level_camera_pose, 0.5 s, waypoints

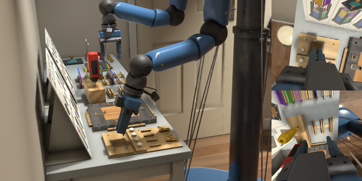R -131 400 1642, 1 100 0, 96 -1 26, 64. L -73 523 1127, -33 94 -8, -23 0 97, 8. Base. Camera 585, -2 33 95, 100 5 0
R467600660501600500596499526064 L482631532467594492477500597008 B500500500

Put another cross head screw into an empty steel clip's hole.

R467600661 L481629562467594492477500597000
